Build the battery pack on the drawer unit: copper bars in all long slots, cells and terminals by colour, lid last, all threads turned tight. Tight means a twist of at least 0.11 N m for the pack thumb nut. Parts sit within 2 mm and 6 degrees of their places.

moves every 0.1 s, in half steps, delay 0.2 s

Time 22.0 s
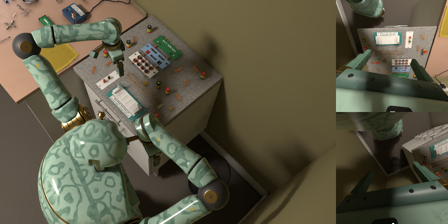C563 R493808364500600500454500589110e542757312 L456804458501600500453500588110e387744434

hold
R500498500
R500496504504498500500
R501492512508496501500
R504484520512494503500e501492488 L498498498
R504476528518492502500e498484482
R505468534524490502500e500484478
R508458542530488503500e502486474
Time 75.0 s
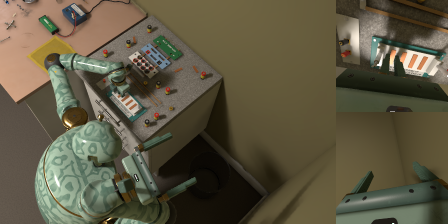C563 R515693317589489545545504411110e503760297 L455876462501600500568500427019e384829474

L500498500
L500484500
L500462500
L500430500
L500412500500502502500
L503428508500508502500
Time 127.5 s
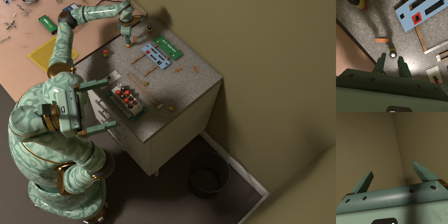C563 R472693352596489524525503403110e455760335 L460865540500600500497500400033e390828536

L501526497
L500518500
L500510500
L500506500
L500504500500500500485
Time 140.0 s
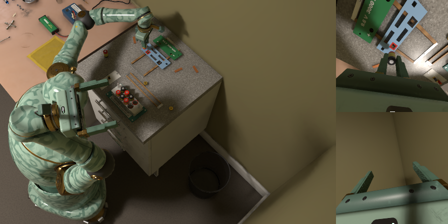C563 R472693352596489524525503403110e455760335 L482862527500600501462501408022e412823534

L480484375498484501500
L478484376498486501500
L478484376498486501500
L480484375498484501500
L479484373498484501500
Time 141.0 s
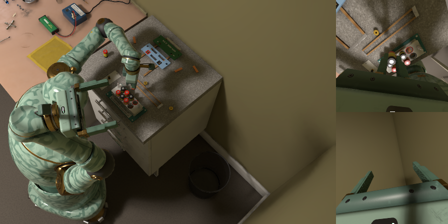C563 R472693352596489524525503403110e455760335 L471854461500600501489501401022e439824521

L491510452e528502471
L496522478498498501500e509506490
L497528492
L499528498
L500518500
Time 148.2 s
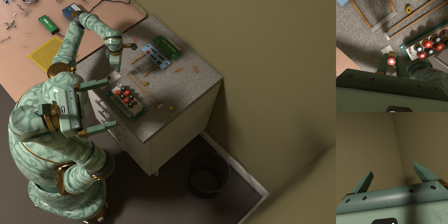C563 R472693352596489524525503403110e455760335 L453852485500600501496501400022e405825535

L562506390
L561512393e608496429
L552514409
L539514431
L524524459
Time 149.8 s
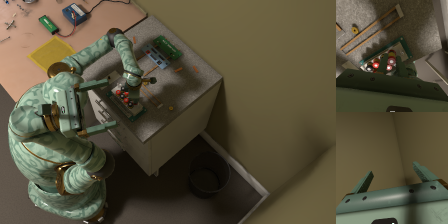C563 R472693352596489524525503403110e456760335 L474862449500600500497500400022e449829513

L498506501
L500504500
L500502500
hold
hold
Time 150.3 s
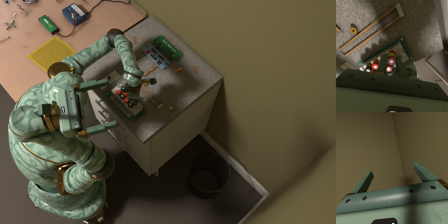C563 R472693352596489524525503403110e456760335 L474863449500600500497500400022e449830513

L497514499
L497526499
L498522501
L500512500
L500504500
L500502500500500500510
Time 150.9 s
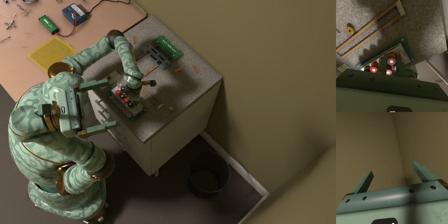C563 R472693352596489524525503403110e456760335 L474867449500600500497500400022e448832513

L500500500500500500506
hold
hold
L497496499
L497482499
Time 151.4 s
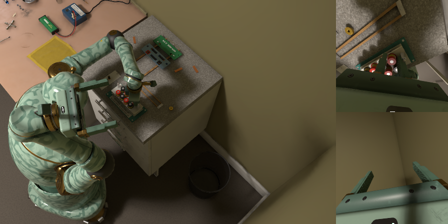C563 R472693352596489524525503403110e456760335 L474868449500600500497500400028e448833513

L500464500
L500450500
L501448502
L503466514500504500500
L507488531500510500540
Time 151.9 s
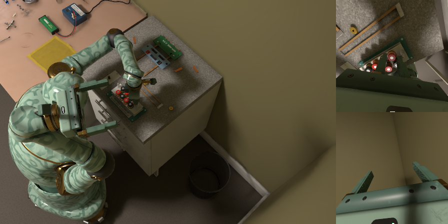C563 R472693352596489524525503403110e456760335 L474862449500600500497500400028e449828513

L516498562500518500540
L526500588500526500537
L531506608502532499500
L532512618502536499500
L533516620500536500500
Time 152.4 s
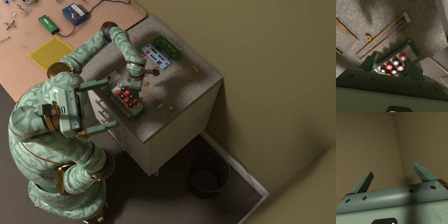C563 R472693352596489524525503403110e456760335 L478858461500600500484500401076e441824520

L536516621500536500500
L536516621502536499500
L533516620504536499500
L533516620502536499500
L534518615502536499500
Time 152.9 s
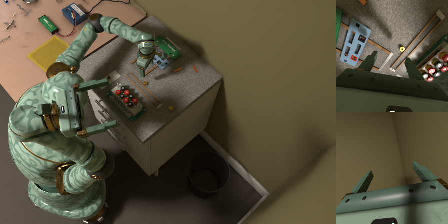C563 R472693352596489524525503403110e456760335 L487862493499600499453499412076e426822528

L529518598502530499500
L523520575502522499500
L514524544502514499500
L505526519
L502518506
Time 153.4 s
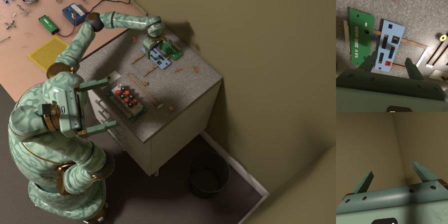C563 R472693352596489524525503403110e456760335 L495867521499600499430499429076e424822529

L500506500501500497500
hold
hold
L501516497500502500495
L504532494
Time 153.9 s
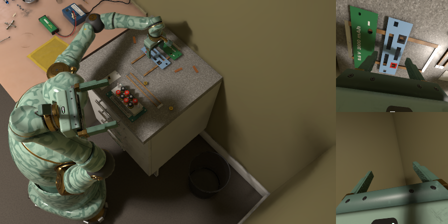C563 R472693352596489524525503403110e455760335 L496871523500600500428500431076e424823530

L502532495
L499520498
L498510501
L500504500500500500479
hold
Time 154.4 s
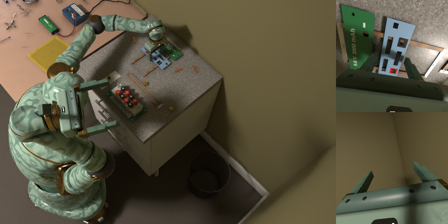C563 R472693352596489524525503403110e456760335 L496877523500600500427500432071e424826530

hold
hold
L497498497
L493484486
L485466471
L471452445
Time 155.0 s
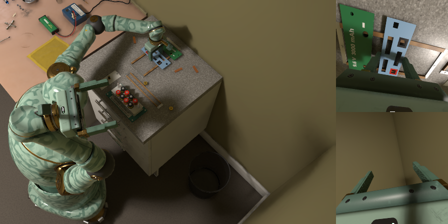C563 R472693352596489524525503403110e456760335 L496877523500600500427500432060e424826530

L457450418
L450456399
L446462392
L444466388
L444468386
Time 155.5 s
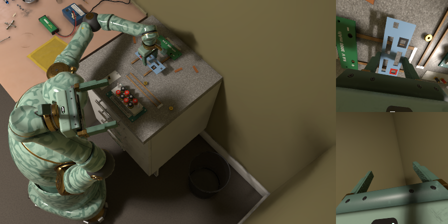C563 R472693352596489524525503403110e456760335 L488867506501600501427501432060e421823531

L444468386
L444468388
L444480388e552504474
L446494392e559510470
L454500408
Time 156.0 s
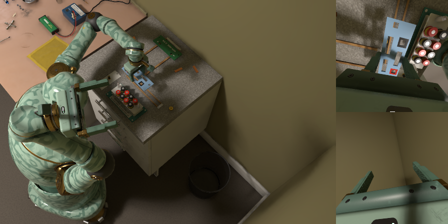C563 R472693352596489524525503403110e456760335 L473858476501600501427501432060e426820528

L463500428
L477508455
L490514478
L495510493498500501500
hold
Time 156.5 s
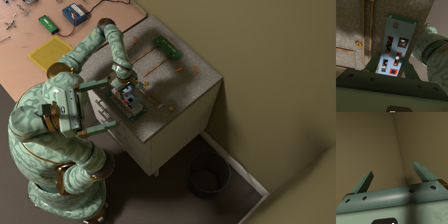C563 R472693352596489524525504403110e455760335 L463858455500600501427501432060e439821520

hold
hold
L501506502496500506500
L501512504489500510500
L503514503488500513500
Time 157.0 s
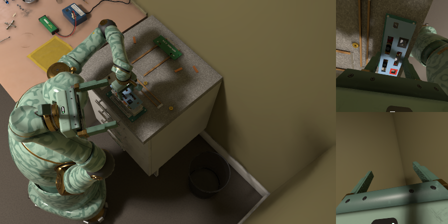C563 R472693352596489524525503403110e455760335 L462860454499600500427500432060e440822520

L501512502488500513500
L500510500
L500508500
L497504497500500500500
L494502496
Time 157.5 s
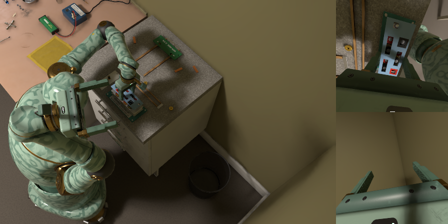C563 R472693352596489524525503403110e455760335 L463863455490599491428487432060e437827522

L495504498504500494500
L500502500511500490500
L500502500512500487500
L500502500512500487500
hold
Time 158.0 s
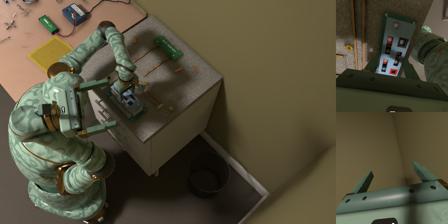C563 R472693352596489524525503403110e456760335 L463864455495600496427493432060e438827522

L500498500503500497500
hold
hold
L500500500
L500502500
hold
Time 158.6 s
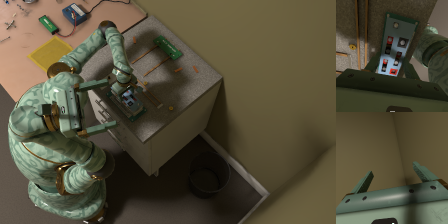C563 R472693352596489524525503403110e455760335 L463864455500600501427500432060e439825521

L500502500500500500510
L500500500500500500509
L498500501
hold
L497496499
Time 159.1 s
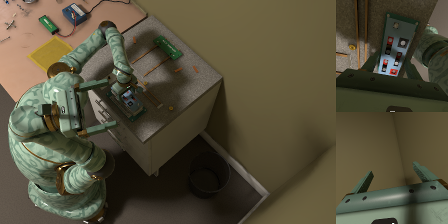C563 R472693352596489524525503403110e455760335 L463865455500600501427500432069e439826521

L499482498
L503470501
L512478510500492500500
L525492523500482500460
L551498541500468500460
L576498557500454500461
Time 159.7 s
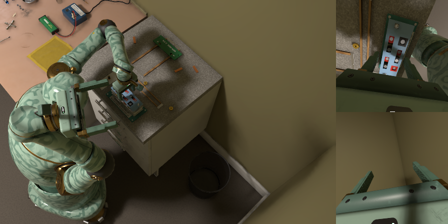C563 R471693352596489524525504403110e455760335 L464861456500600500428500430069e439823521

L591500569500442500500
L600502576501438497500
L603506579501436497500
L604512581501436497500
L604516581502436499500
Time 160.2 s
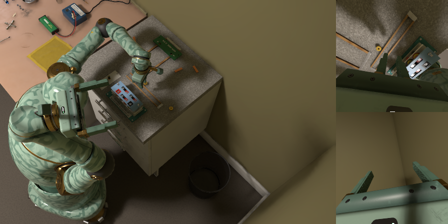C563 R472693352596489524525503403110e455760335 L484861471499600500464499407024e437823522

L603518579501436497500
L603518577503436497500
L600516576503438497500
L585516565501448497500
L565520549501460497500
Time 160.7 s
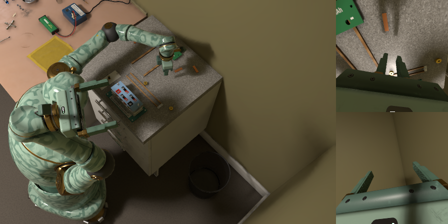C563 R472693352596489524525503403110e455760335 L512865492499600499523500403024e445824516

L538526529503476497500
L517528513504490499500
L505518502502496499500
hold
hold
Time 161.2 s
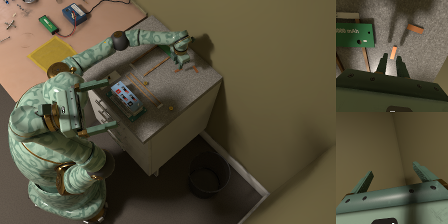C563 R472693352596489524525503403110e455760335 L526871504499600500552500415024e455826505

hold
L501520496499502498497
L502538493499504498500
L501536496
L499522498
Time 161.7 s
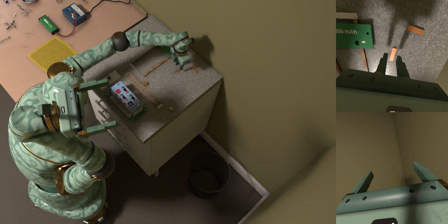C563 R472693352596489524525503403110e455760335 L527874503500600500552500415023e455827506

hold
hold
hold
L500496500
L500494500500500500495
hold
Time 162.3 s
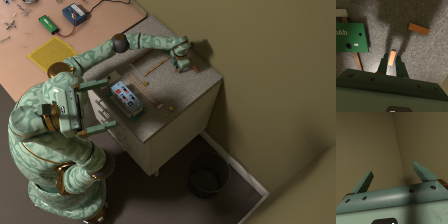C563 R472693352596489524525503403110e455760335 L527879503500600500551500414021e455830506

hold
hold
L498498501500500500492
hold
L497494499500502500500
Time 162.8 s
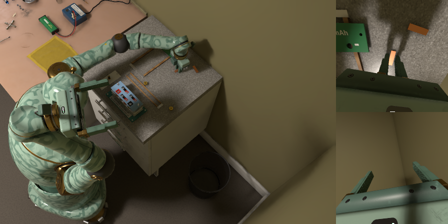C563 R472693352596489524525503403110e455760335 L527879503500600500551500414011e455830506

L488480491500506500500e493498509
L473466480500514500497
L452456462500528500504
L430456449501540502500
L416466439501548502500
